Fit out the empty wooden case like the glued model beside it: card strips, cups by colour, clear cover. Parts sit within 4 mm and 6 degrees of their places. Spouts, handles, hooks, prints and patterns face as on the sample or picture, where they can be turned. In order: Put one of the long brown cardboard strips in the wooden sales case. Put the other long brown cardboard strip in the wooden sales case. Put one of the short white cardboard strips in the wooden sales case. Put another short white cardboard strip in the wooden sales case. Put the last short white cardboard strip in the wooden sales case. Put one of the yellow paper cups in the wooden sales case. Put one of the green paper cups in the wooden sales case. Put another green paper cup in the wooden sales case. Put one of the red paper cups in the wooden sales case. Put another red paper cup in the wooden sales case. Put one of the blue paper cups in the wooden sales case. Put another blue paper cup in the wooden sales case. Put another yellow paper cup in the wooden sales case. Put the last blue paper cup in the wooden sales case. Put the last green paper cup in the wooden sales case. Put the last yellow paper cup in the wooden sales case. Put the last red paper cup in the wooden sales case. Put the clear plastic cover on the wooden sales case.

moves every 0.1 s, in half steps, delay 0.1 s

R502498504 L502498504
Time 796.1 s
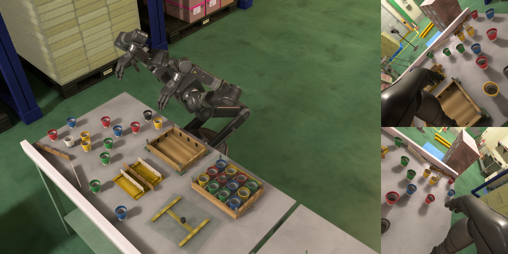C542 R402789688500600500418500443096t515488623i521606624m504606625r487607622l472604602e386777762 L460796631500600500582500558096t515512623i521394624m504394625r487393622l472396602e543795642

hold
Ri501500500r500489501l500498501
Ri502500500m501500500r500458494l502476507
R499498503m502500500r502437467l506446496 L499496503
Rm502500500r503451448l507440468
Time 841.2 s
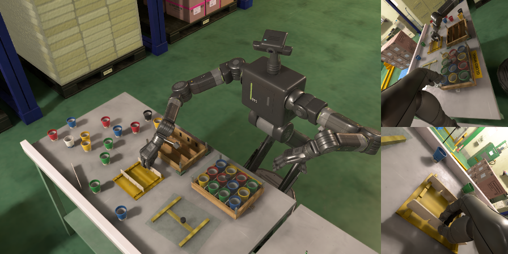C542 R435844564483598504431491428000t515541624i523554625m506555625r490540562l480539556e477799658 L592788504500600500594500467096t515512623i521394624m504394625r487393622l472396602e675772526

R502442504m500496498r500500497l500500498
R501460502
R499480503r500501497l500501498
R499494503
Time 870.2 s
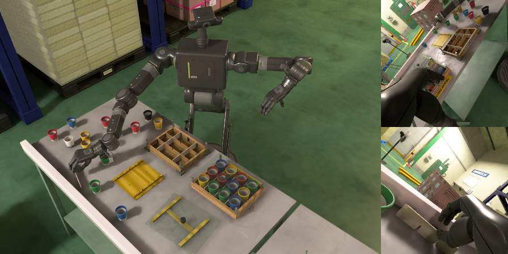C542 R345840556443581483432443454013t515533624i523561625m506561625r490540566l479539560e400805654 L590788603500600500594500534096t515512623i521394624m504394625r487393622l472396602e640772673

R497510497t500502500i500497500m500497500
R496518495501500502500t500503499i500498499m500498499l500500499
R496524495t501507498i500496499m500497499r500500497l501500498
R497522499t500499500i500499500m500499500r499500500l501500500
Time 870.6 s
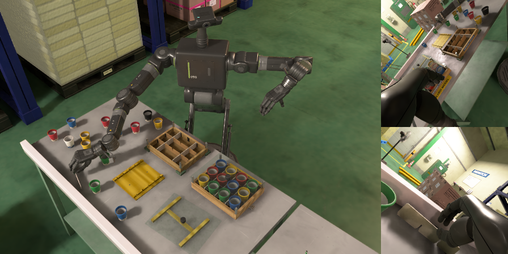C542 R345842555443580483432443454009t515535624i523559625m506559625r490540566l479539560e402805653 L590788603500600500594500534096t515512623i521394624m504394625r487393622l472396602e640772673

R501520502t500502500i500498500m500498500r500500499l500501500
R502520505t499498502i500500501m500499501r500500501l500500501
R504518505t500502501i500496501m500496501r500500501
R504516505t500503500i500496500m500496500
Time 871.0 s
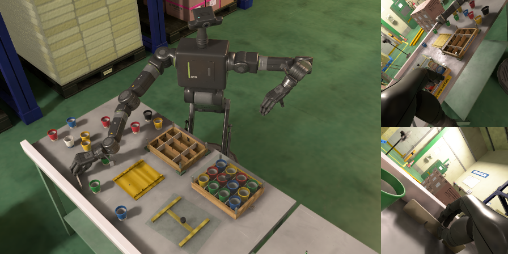C542 R345846555443580483433442454005t515537624i524557625m506557625r490540565l479539559e404806651 L590788603500600500594500534096t515512623i521394624m504394625r487393622l472396602e640772673

R503510503t500506500i500494500m500494500
Rt500501499i500497499m500499499
Rt501505498i499495498m500498498r500500499l500500499
Rt501509496i498495497m500497497r500500497l501500497
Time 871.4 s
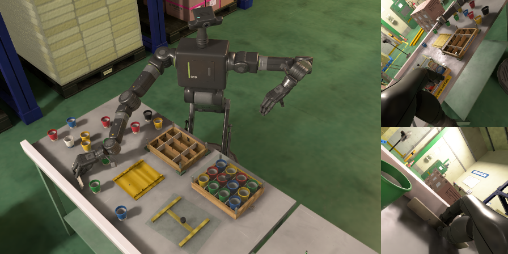C542 R345848555442580483433442454000t515538625i524554627m506553626r490540566l479539560e405807651 L590788603500600500594500534096t515512623i521394624m504394625r487393622l472396602e640772673

Rt501511496i499498498
R497496503t501510497r500500497l501501497
R497476503i500498498r500500497l501500497
R497454503m499498500r500500497l500500498
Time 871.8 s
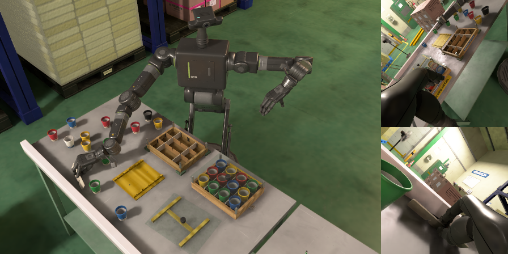C542 R345849555443580483433442454000t515538624i523551626m507552624r490540563l479539556e405807651 L590788603500600500594500534096t515512623i521394624m504394625r487393622l472396602e640772673

R498438501r500500497l500500498
R499440503t503509497i500500499m499497499r500501497l500500498
R501462502
R499482503i500500499m500496498r500501498l500501498
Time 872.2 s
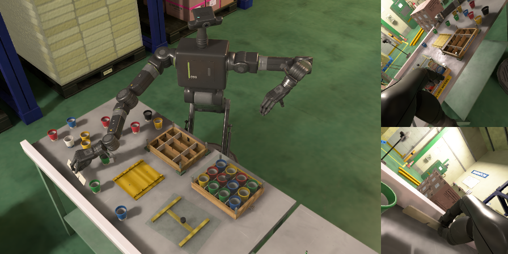C542 R345840555443580483433442454000t514538624i523550625m506553625r490540559l479539553e401805653 L590788603500600500594500534096t515512623i521394624m504394625r487393622l472396602e640772673

hold
hold
R509478505501492497500i500501499r499501499l500501499
R525458511504482494500
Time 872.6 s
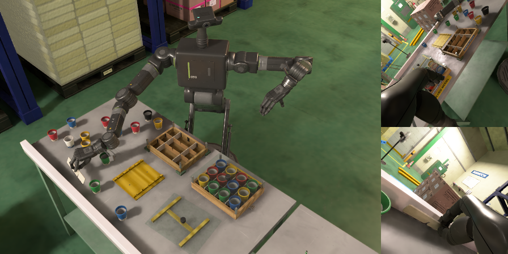C542 R345838556443580483433442454000t514537624i523550625m506552625r490541557l479540552e400805654 L590788603500600500594500534096t515512623i521394624m504394625r487393622l472396602e640772673

R553446525505470491500e431490566
R580450537507462490500i500500499r500502499l500501500
R601462545509458490500
R610472545510456489500
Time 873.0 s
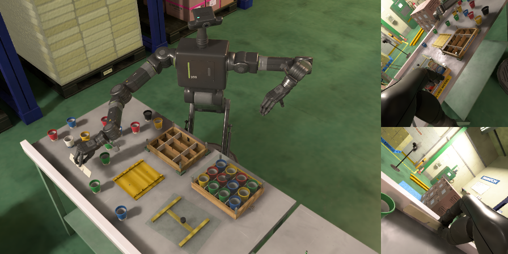C542 R354830559449583477439446442000t514537624i523550626m506552625r490542556l478541551e390803664 L590788603500600500594500534096t515512623i521394624m504394625r487393622l472396602e640772673

R614484543513456490500
R613488542514456492500
R613492542514456492500e474484540
R614494543512456492500e476482535
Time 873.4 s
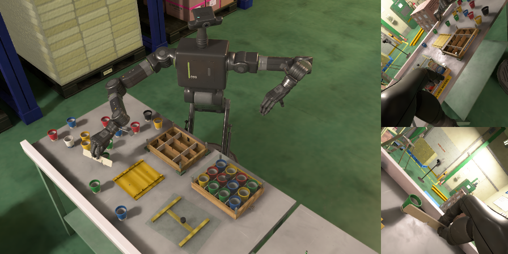C542 R375826566461587470455454423000t514537624i523550626m506552625r490543556l478542551e382802675 L590788603500600500594500534096t515512623i521394624m504394625r487393622l472396602e640772673

R615498543512456492500
R615500543515458493500
R615502541515456493500
R613502542515456495500
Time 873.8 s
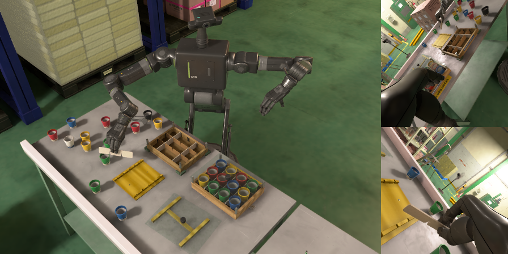C542 R397825574473591468476462411000t514537624i523550626m506552625r490543556l478542551e378800681 L590788603500600500594500534096t515512623i521394624m504394625r487393622l472396602e640772672

R612504540514456496500
R615504541514456498500e502492490
R614506539514458498500
R614504539515458500500 L498498501
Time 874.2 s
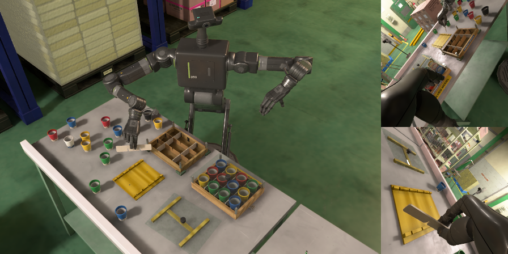C542 R419826581484594471502471404000t514537624i523550626m506552625r490543556l478542551e378799681 L590788603500600500594500534096t515512623i521394624m504394625r487393622l472396602e640772672

R614506539513456501500
R615508541514456502500
R613512542514456502500t504509497i500501499m500495497
R612514540514458502500
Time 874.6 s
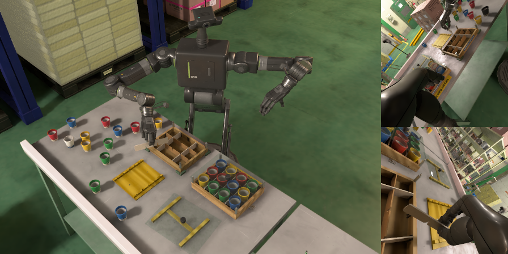C542 R440828589490597476529480406000t514537624i523550626m506552625r490543556l478542551e381799676 L590788603500600500594500534096t515512623i521394624m504394625r487393622l472396602e640772672

R611518538512458503500e533506450
R606522536511458506500
R583528529509464505500
R555530521506474504500
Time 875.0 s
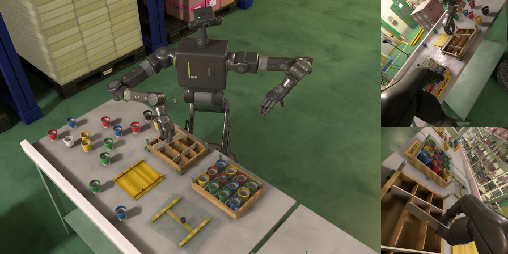C542 R461831596493598482554488416000t515537624i523551626m507552624r490543556l478542551e386801667 L590788603500600500594500534096t515512623i521394624m504394625r487393622l472396602e640772672

R527522512504486500500
hold
hold
R498500501500500500500
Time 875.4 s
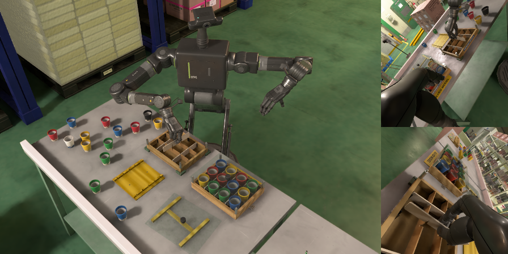C542 R469835599493599484564492423000t515537624i523551626m507552624r490543556l478542551e389803664 L590788603500600500594500534096t515512623i521394624m504394625r487393622l472396602e640772672

hold
R498500501501496502500
R496502502503490503500
R496504502504488505500
R496510500
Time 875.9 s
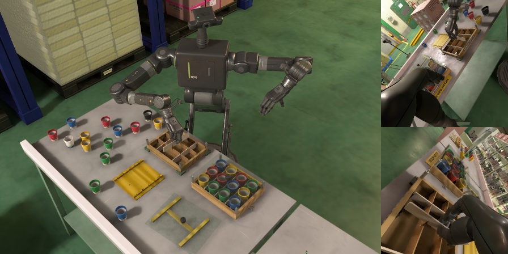C542 R469836599493599485566493425000t515537624i523551626m507552624r490543556l478542551e389803664 L590788603500600500594500534096t515512623i521394624m504394625r487393622l472396602e640772672

R498512501
R498514501
R498512501
R498514501
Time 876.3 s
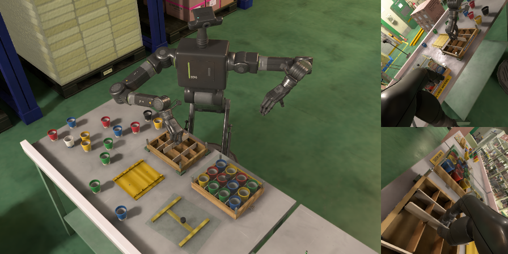C542 R469838599492599486568495427000t515537624i523551626m507552624r490543556l478542551e390803664 L590788603500600500594500534096t515512623i521394624m504394625r487393622l472396602e640772672

R498512501
hold
hold
hold
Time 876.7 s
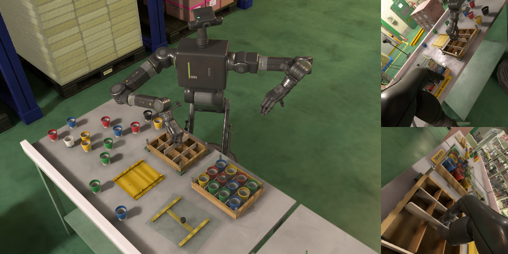C542 R469840599492599486568495427000t515537624i523551626m507552624r490543556l478542551e390804664 L590788603500600500594500534096t515512623i521394624m504394625r487393622l472396602e640772672

hold
hold
hold
R497500499
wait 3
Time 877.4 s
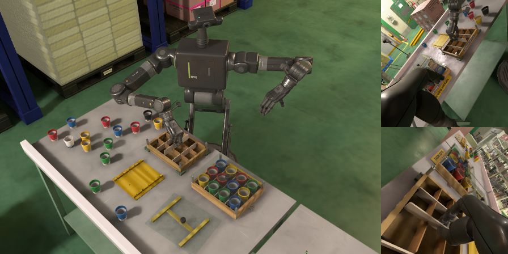C542 R469840599492599486568495427000t515537624i523551626m507552624r490543556l478542551e390804664 L590788603500600500594500534096t515512623i521394624m504394625r487393622l472396602e640772672

R498500501t502512496i500500499
R498502501t503518494i499497498m499493497
R499506503501498497500i499497497m499493496
R499510503t503519494i499496498m499492496
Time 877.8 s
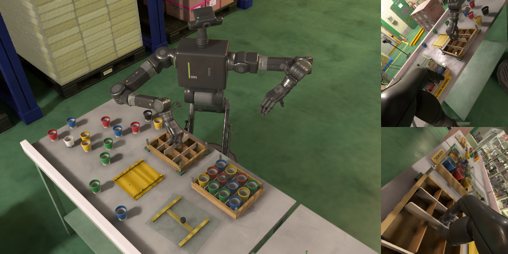C542 R469841599492599486568495427000t515538624i523551626m507552624r490543556l478542551e390804664 L590788603500600500594500534096t515512623i521394624m504394625r487393622l472396602e640772672

R498512501i499495497
R498512501
R500512500i499493497m498490495
R501514502
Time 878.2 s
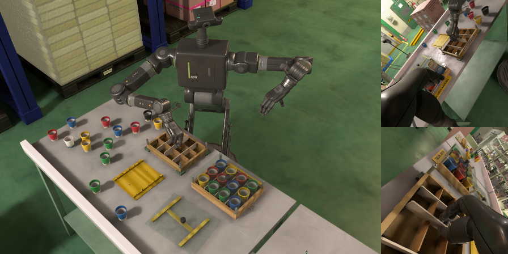C542 R469842599493599486569495428000t515539624i524552625m507552624r490543556l478542551e390805665 L590788603500600500594500534096t515512623i521394624m504394625r487393622l472396602e640772672

R498514501
R498514501
R498514501
hold
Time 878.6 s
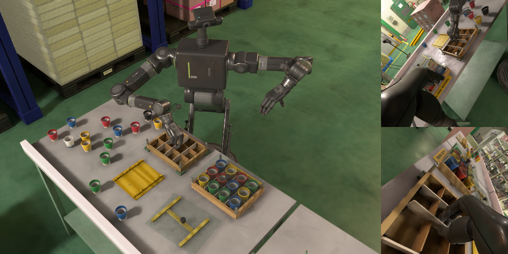C542 R469844599493599486569495428000t515539624i524552625m505552624r490543556l478542551e390806665 L590788603500600500594500534096t515512623i521394624m504394625r487393622l472396602e640772672

hold
R498500501
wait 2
Rt502509497i499497499m500495498
Rt500499500i500499500m500499500
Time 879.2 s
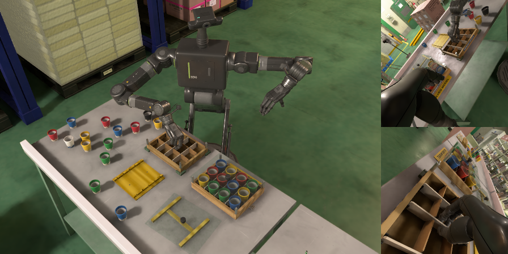C542 R469846599493599486569495428000t515539624i525552625m505552624r490543556l478542551e390807666 L590788603500600500594500534096t515512623i521394624m504394625r487393622l472396602e640772672

Ri500501500m500501500
Rt500499500i500502500m500502500
Rt500499500i500503500m500502500
Rt500498500i500503500m500503500
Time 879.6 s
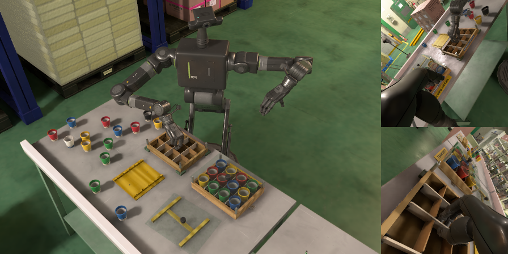C542 R469846599493599486569495428002t514537625i525553626m505554625r490543556l478542551e390807666 L590788603500600500594500534096t515512623i521394624m504394625r487393622l472396602e640772672

Rt501495500i500507500m500506500r500498504l501498502
Rt501496500r500499504l500499503
Ri499504500m501503501r500498507l501498505
Rm501501501l500499504
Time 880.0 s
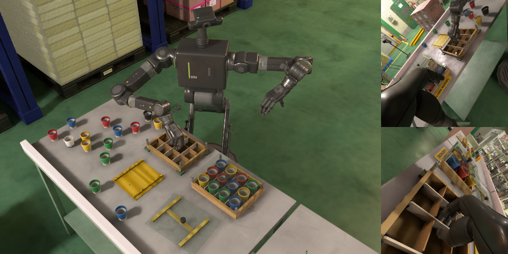C542 R469846599493599486569495427012t515533625i525560625m505559625r490542559l478541553e390807666 L590788603500600500594500534096t515512623i521394624m504394625r487393622l472396602e640772672

R498496501r500500503l500500502
Rr500500502l500500502
R498484501r500500502
R496464502500502500500
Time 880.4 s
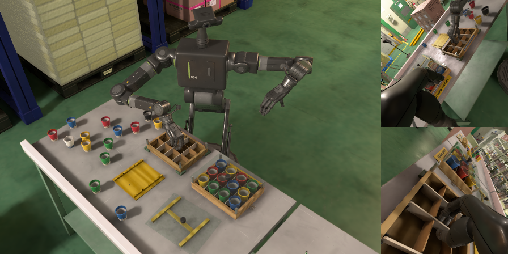C542 R469846599493599486569495428014t515532625i524561625m506560626r490541564l478540557e390807666 L590788603500600500594500534096t515512623i521394624m504394625r487393622l472396602e640772672

R477442502500508500500t500496500i500505500m500505500r500500501l501500501
R443432504502518499500t500490500i500511500m500511500l501500501
R408438504503526497500t500485500i500515500m500515500e455452542
R384454506503530497500t500483500i500517500m500517500l500500501
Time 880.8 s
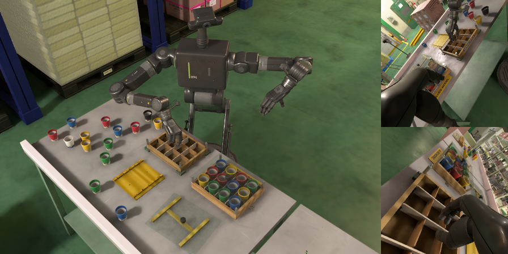C542 R465837599492599487565495424023t515528625i524566625m506566626r490541565l479539559e388803666 L590788603500600500594500534096t515512623i521394624m504394625r487393622l472396602e640772672

R373468506503530497500
R370480508505528498500
R369486506505528498500
R369492506503530497500
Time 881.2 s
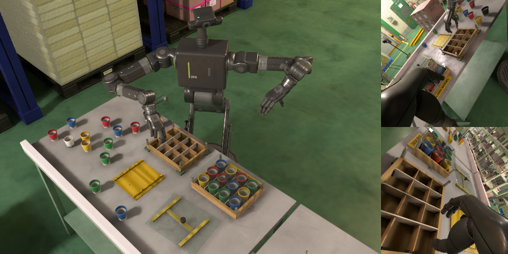C542 R443830600493599490550495413056t515512625i524582625m506582626r490541566l479539559e378795679 L590788603500600500594500534096t515512623i521394624m504394625r487393622l472396602e640772673

R366494505503530497500
R367496507503530497500
R367498507503530497500
R369498506503530497500
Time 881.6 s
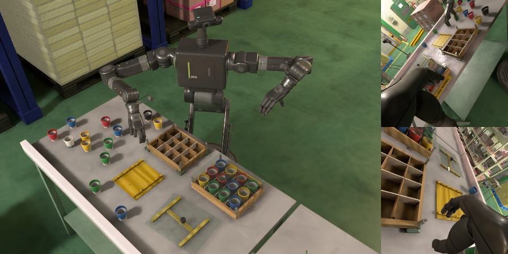C542 R419829602494600494532497405057t515511625i524583625m506583626r490541566l479539559e372791693 L590788603500600500594500534096t515512623i521394624m504394625r487393622l472396602e640772673

R369500506503530497500
R369500506503530497500
R369502506501530497500
R369502506501528497500
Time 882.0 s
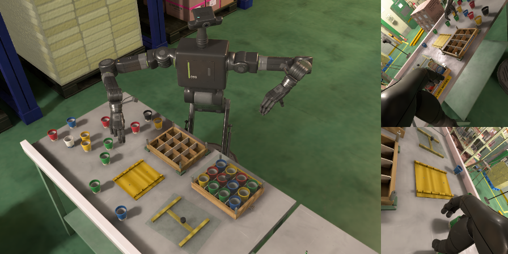C542 R394829603495600497513498401057t515511625i524583625m506583626r490541566l479539559e370787703 L590788603500600500594500534096t515512623i521394624m504394625r487393622l472396602e640772673

R369504506501528497500
R369502506503530497500e499490512
R369504506501530497500e499490503
R369504506500530496500
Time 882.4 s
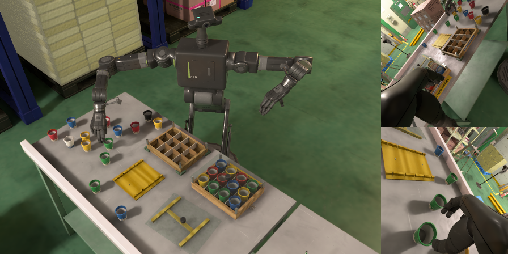C542 R370830604497600499495499400057t515511625i524583625m506583626r490541566l479539559e369785707 L589788604500600500594500534096t515512623i521394624m504394625r487393622l472396602e640772673

R387510507500526496500
R410512505501520497500
R444510503500514500500
R474504501
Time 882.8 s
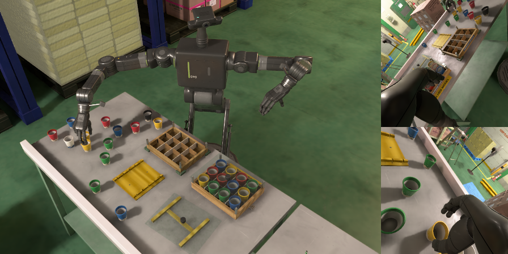C542 R350831606500600499479499402057t515511625i524583625m506583626r490541566l479539559e369785705 L589788603501600500594500534096t515512623i521394624m504394625r487393622l472396602e640772673

hold
R500498500
hold
hold
hold
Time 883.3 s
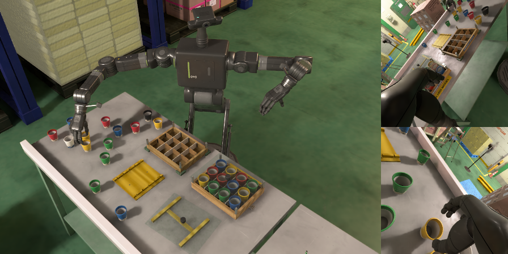C542 R345832606500600499475499403057t515511625i524583625m506583626r490541566l479539559e370785705 L589788603501600500594500534096t515512623i521394624m504394625r487393622l472396602e640772673

R502498499
R504498498
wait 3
R500514500502500499500
R500528500
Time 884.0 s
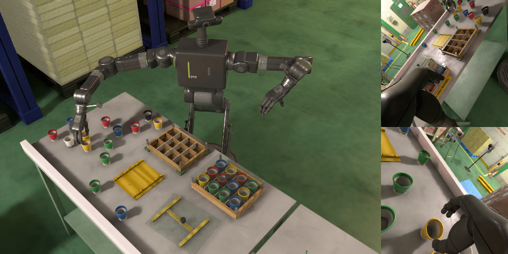C542 R345832606500600499475499403057t515511625i524583625m506583626r490541566l479539559e370785705 L589788603501600500594500534096t515512623i521394624m504394625r487393622l472396602e640772673

R500540500
R500536500t500504500i500497500m500497500
R500528500t500506500i500495500m500495500
R500520500i500495500m500495500
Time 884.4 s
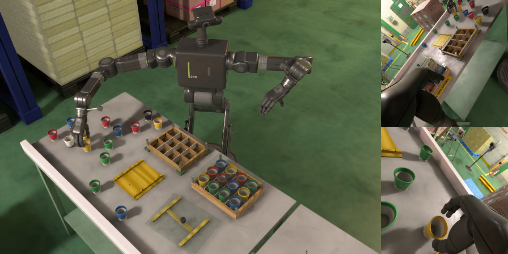C542 R345838606500600500475500403055t515512625i524582625m506582626r490541566l479539559e370787704 L589788603501600500594500534096t515512623i521394624m504394625r487393622l472396602e640772673

Rt500505500i500495500m500494500
Rt500504500i500495500m500494500
Rt500499500i500498500m500494500
R503496501t500504499m500499499
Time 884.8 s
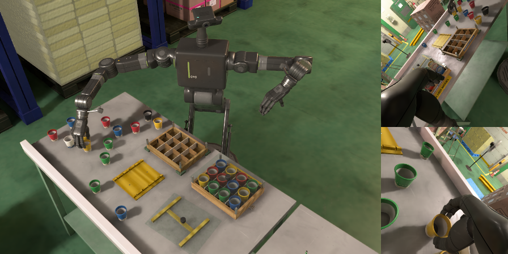C542 R345841606500600500475500403044t515517625i524576626m506575626r490541566l479539559e370788704 L589788603501600500594500534096t515512623i521394624m504394625r487393622l472396602e640772673

R504478500500498500500t500506499i500499500r500500498l500500498
R511454500500496500500t500508499i500497500m500499499r500500497
R534430498500492500500t500506499m500497499r500500497l501500497
R564420500500490500500r500500497
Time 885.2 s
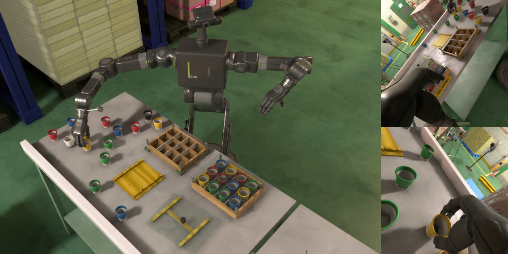C542 R346838606500600500476500403043t515518624i524576626m506576625r490541564l478540558e370787705 L589788603501600500594500534096t515512623i521394624m504394625r487393622l472396602e640772673

R590424499500488500500l500500498
R605436499500488500500r500501498l500501498
R611450499500486500500
R616462499502486499500
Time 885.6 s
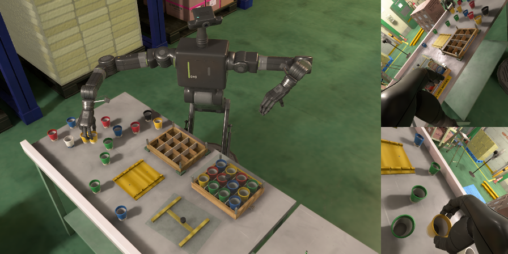C542 R360824605500600500483500402042t515519624i524575626m506575625r490541561l479540555e369784707 L589788604501600500594500534096t515512623i521394624m504394625r487393622l472396602e640771673

R617468498502486499500
R620472499502488499500e501498482
R620476499499488498500e502498475
R622480498499488498500
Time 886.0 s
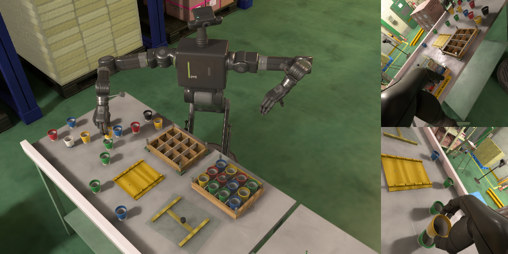C542 R382818605500600500491500400041t515519624i524575626m506575625r490541560l479541554e369783705 L589788603501600500594500534096t515512623i521394624m504394625r487393622l472396602e640772673

R622484498499488498500
R622486498502488499500
R620492499502486499500
R622496498500486500500
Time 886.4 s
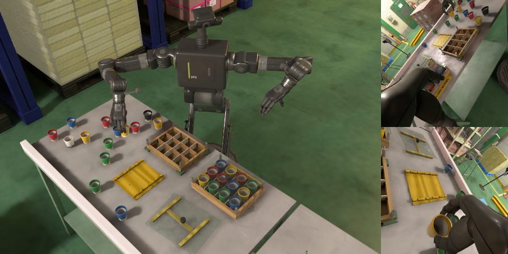C542 R405815605500600500498500400041t515519624i524575626m506575625r490541560l479541554e370785698 L590788603500600500594500534096t515512623i521394624m504394625r487393622l472396602e640772672

R622504498500488500500
R620514499500488500500
R609534499502488499500e526520436
R596550499501488497500
